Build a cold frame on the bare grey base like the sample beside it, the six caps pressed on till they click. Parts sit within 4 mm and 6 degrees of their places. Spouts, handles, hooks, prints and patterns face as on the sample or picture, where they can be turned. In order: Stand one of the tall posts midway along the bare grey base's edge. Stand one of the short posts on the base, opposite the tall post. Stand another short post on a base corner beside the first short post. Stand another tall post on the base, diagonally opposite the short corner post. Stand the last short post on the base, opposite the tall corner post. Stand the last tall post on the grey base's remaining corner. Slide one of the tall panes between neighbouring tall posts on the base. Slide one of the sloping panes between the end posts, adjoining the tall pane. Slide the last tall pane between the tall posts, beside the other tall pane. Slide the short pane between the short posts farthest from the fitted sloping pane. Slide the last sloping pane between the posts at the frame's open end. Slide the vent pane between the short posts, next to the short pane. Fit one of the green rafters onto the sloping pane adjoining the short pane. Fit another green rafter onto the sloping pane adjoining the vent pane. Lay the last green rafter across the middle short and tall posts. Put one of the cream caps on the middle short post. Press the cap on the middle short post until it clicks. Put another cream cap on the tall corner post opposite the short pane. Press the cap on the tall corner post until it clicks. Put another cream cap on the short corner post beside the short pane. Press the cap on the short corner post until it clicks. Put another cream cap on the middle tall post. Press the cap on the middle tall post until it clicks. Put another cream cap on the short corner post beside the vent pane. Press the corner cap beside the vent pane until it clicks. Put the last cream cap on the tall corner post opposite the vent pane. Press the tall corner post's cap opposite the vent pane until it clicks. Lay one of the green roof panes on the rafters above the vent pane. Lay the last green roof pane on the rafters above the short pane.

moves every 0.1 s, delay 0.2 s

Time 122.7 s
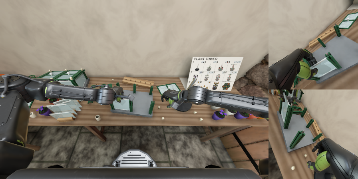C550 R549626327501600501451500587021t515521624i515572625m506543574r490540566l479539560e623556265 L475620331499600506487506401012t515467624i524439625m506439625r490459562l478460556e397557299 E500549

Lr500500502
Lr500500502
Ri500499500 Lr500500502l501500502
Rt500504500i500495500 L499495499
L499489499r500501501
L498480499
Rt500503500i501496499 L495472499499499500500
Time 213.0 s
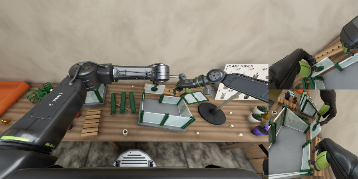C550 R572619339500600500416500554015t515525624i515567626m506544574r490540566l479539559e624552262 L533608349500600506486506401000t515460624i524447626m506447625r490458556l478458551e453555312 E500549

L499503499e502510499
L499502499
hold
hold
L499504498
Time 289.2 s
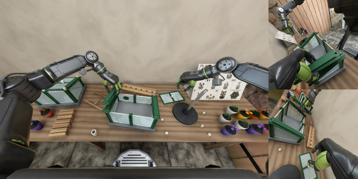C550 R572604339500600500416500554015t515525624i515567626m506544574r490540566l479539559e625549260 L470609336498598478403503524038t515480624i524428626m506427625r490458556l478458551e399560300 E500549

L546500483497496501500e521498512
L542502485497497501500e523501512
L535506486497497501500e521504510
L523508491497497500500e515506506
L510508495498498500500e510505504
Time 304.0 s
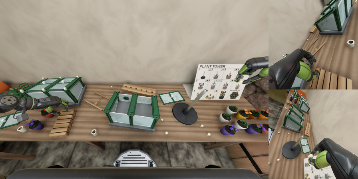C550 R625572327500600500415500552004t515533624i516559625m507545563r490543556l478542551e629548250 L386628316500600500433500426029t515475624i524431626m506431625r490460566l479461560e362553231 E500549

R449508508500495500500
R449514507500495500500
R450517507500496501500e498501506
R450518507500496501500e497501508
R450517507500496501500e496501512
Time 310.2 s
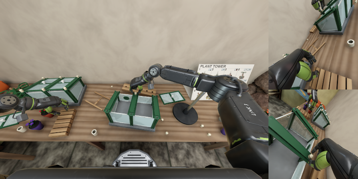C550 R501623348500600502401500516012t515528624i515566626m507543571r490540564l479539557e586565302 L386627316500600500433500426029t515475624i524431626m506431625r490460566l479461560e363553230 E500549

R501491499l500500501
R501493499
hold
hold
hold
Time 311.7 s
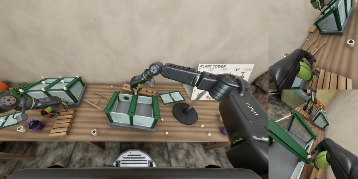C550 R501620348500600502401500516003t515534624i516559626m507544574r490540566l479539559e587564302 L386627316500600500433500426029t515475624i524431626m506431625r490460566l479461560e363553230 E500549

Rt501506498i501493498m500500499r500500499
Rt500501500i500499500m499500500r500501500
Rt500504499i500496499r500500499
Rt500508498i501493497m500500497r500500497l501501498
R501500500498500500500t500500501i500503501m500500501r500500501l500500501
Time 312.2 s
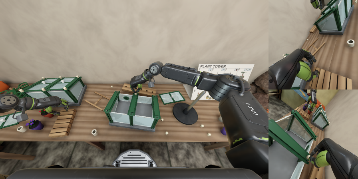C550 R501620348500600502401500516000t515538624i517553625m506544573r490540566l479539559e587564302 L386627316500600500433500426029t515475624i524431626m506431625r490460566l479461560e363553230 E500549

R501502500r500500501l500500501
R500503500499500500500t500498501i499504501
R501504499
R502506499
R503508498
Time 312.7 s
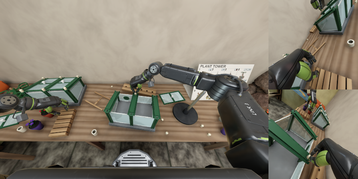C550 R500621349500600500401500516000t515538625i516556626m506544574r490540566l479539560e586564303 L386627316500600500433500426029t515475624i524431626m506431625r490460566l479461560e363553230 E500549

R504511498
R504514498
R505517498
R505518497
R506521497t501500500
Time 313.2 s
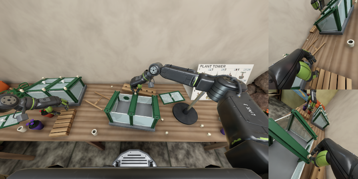C549 R501622349499600501401499516000t514538625i516557626m506544575r490540566l479539560e586566303 L386627316500600500433500426029t515475624i524431626m506431625r490460566l479461560e363553231 E500549

R506522497
hold
R506522498t502500500i500498500
hold
hold
R505519497t501505499i501494498m500500499r500500499l500500499
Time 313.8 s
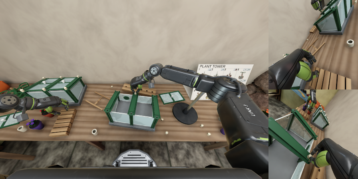C549 R501622350498600502401498516000t514537624i516557626m506544575r490540566l479539560e586566303 L386627317500600500433500426029t515475624i524431626m506431625r490460566l479461560e363553232 E500549

R505516497t501507498i501492497m500500497r500500497l501500497
R504513497
R503509497m500500497r500500497e497499502
R502505497m500500497l500501498e499497501
R502501498m500500497r500501498
R502497498
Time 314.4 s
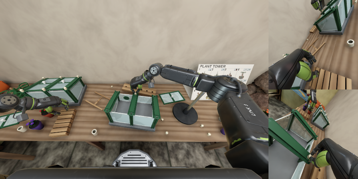C550 R501622349500600501401499516000t514538624i516556625m506544571r490540562l479539557e586565303 L386627316500600500433500426029t515475624i524431626m506431625r490460566l479461560e363553231 E500549

R501495498i501493498
R501495498
hold
Rt501504499i501496499
Rt501505498i501495498m500500499r499501499l500500499
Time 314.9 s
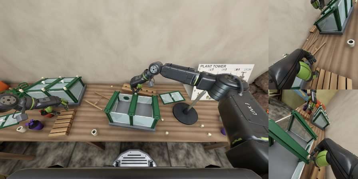C550 R501620348500600500401500516000t515541623i517552624m506544569r491541561l479540555e586564302 L386627316500600500433500426029t515475624i524431626m506431625r490460566l479461560e363553230 E500549

Rt500497501i499504501m500500502r499500502l500500502
hold
Rr500500502
Rm500500502r500500502l500500502
Rm500500502r500500502
Rm500500502r500500502
Rm500500502
R501498499t500493500i499507500r500499501l501499501
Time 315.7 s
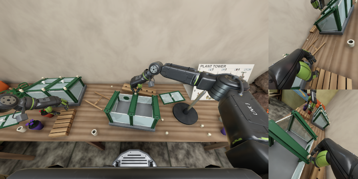C550 R501620348500600500401500516000t515538624i516556625m506544573r490541565l478540559e586564302 L386627316500600500433500426029t515475624i524431626m506431625r490460566l479461560e363553230 E500549

R501492499t500488500i499512500
R501484498m500500501
R504471496500499500500
R508461493500498500500
R518461486500498500500e520480491
R529469478500498500500e530483484
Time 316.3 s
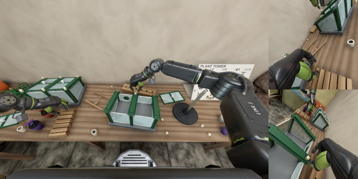C550 R502611347500600500401500515014t514526624i515567625m506544574r490540566l479539560e589558302 L386627316500600499433500426029t515475624i524431626m506431625r490460566l479461560e363553230 E500549

R538485472500498500500e537491477
R542500468
R543509467500498500500
R542512468
R541514468499499500500
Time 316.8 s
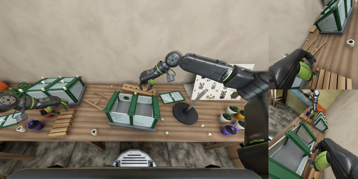C550 R519601334500600501401500512015t515526624i515568625m506544575r490540566l479539560e608554288 L386627316500600499433500426029t515475624i524431626m506431625r490460566l479461560e363552230 E500549

R542515468499499500500
R543514468499498500500e528499457
R543514468
R544515471500499499500
R545516475500498499500
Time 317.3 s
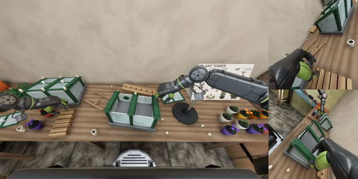C550 R542610316499600500400499510015t515526624i515568625m506544575r490540566l479539560e624556264 L386627316500600500433500426029t515475624i524431626m506431625r490460566l479461560e363553230 E500549

R547515480
R549516483
R550517488500498500500
R551517493
R552517497
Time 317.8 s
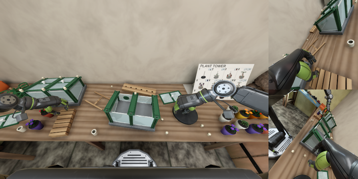C550 R567619304500600500400500508015t515526624i515568625m506544575r490540566l479539560e631555242 L386627316500600500433500426029t515475624i524431626m506431625r490460566l479461560e363553231 E500549

R551517499500498499500
R550517500
R551518501
R549521501500498500500
R546524500
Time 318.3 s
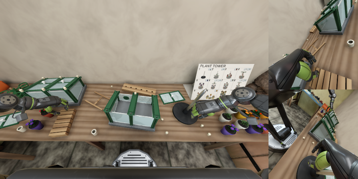C550 R595629303500600500400500505015t515526624i515568625m506544575r490540566l479539560e631554236 L386627316500600500433500426029t515475624i524431626m506431625r490460566l479461560e363553231 E500549

R538529500
R529532500500499499500
R517526500500498499500
R507518500
R501509500e499500506
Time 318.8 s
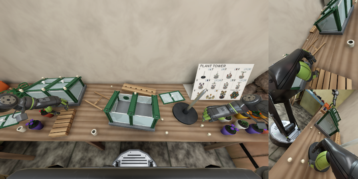C550 R616644302499600500400499502015t515526624i515568625m506544575r490540566l479539560e630559243 L386627316500600500433500426029t515475624i524431626m506431625r490460566l479461560e362553231 E500549

hold
hold
R500499499
hold
hold
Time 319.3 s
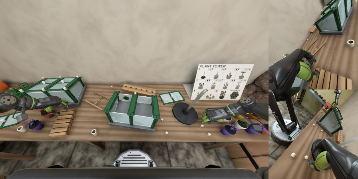C550 R617648303500600500400500501015t515526624i515568625m506544575r490540566l479539560e630559245 L386627316500600500433500426029t515475624i524431626m506431625r490460566l479461560e363553231 E500549

hold
R499499500
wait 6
R499503498
R499508498
R499513498
R499516498
R499515498500501500500
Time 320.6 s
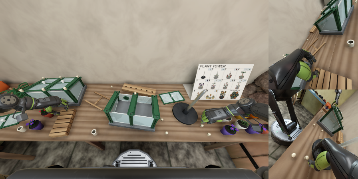C550 R616650302500600500400500501015t515526624i515568625m506544575r490540566l479539560e629560246 L386627316500600500433500426029t515475624i524431626m506431625r490460566l479461560e363553231 E500549

R500512499
R501510500
R500507500
R500503499
R500500499
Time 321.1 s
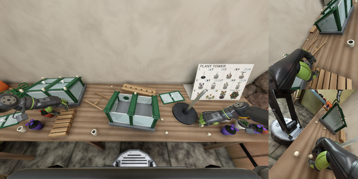C550 R616658302500600500400500502015t515526624i515568625m506544575r490540566l479539560e628563249 L386627316500600500433500426029t515475624i524431626m506431625r490460566l479461560e363553231 E500549

hold
R500499500
Rt500504500i500495500
hold
Rt500504500i500495500
Rt500504500i500495500
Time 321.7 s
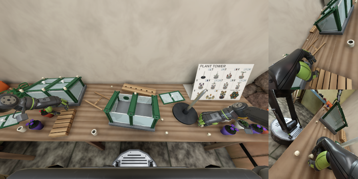C550 R616658302500600500400500502010t515528624i515565625m506544574r490540566l479539560e628564249 L386627316500600500433500426029t515475624i524431626m506431625r490460566l479461560e363553231 E500549

Ri500495500
Rt500503500i500495500
Rt500499500i500498500
Rt501504499i501495498m500500499
Rt501508498i501492497m500500497r500500498l500500498
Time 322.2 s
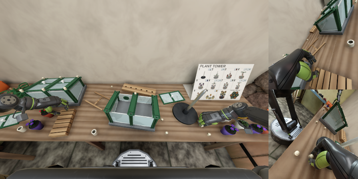C550 R616658302500600500400500502005t515531624i515560626m506544574r490540566l479539560e628564249 L386627316500600500433500426029t515475624i524431626m506431625r490460566l479461560e363553231 E500549

Rt502512496i502490496r500500497l501500497
Rt501512497m500500497
Ri502490497m500500497r500500497l501501497
Rm500500497r500500497
Rm500500497l500500498
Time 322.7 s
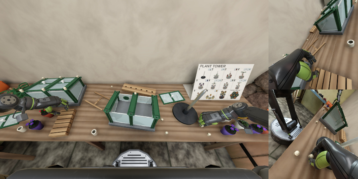C550 R616658302500600500400500502004t515532624i516558625m506544571r490540563l479539556e628564249 L386627316500600500433500426029t515475624i524431626m506431625r490460566l479461560e363553231 E500549

Rm500500497r500500497l500500498
hold
R500494499m500500497r500501497l500501498
R499488499
R493480496t502510497m500500497l500501498
R486473491
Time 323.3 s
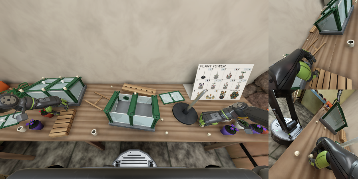C550 R616657302500600500400500502004t515533624i516558625m506544566r490540558l479540553e629562247 L386627316500600500433500426029t515475624i524431626m506431625r490460566l479461560e363553231 E500549

R478469486m500501498r500501499l500501499
R470467482
R466467481
R465469482r499501499
R463469487
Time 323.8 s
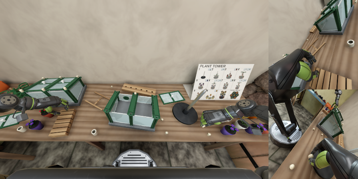C550 R605642296500600500400500502004t515533624i516558625m506545563r490542557l478541551e631554233 L386627316500600500433500426029t515475624i524431626m506431625r490460566l479461560e363553231 E500549

R462469494
R462469503
R463469512
R465471519
R468473525
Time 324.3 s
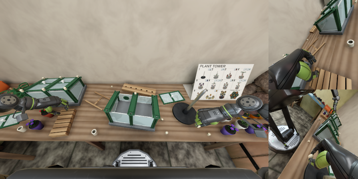C549 R584624293500600500400500502004t515533624i516558625m506545563r489542556l478541551e631551230 L386627316500600500433500426029t515475624i524431626m506431625r490460566l479461560e363553231 E500549

R469474528
R470475530
R473477528e494502538
R476479524e492501533
R483484517e493500525
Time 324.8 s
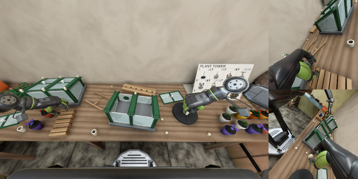C550 R567610308500600500400500502004t515533624i516558625m506545563r489542556l478541551e629555248 L386627316500600500433500426029t515475624i524431626m506431625r490460566l479461560e363553231 E500549

R490492509
R496495503
hold
hold
R501500499
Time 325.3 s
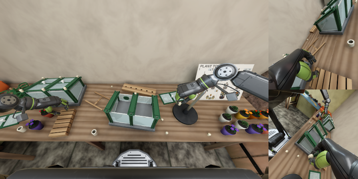C550 R560604315500600500400500502004t515533624i516558625m506545563r489542556l478541551e628555256 L386627316500600499433500426029t515475624i524431626m506431625r490460566l479461560e363553231 E500549

hold
hold
R501500499500499500500
hold
hold
hold
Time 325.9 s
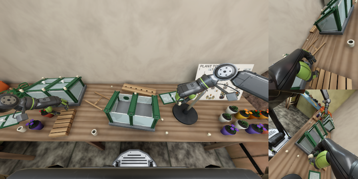C550 R560604315500600500400500502004t515533624i516558625m506545563r489542556l478541551e628555256 L386627316500600500433500426029t515475624i524431626m506431625r490460566l479461560e363553231 E500549

B497503500
Rt503511497r500501500 B488512500
B477522500
B472526500
B475523500
B485514500
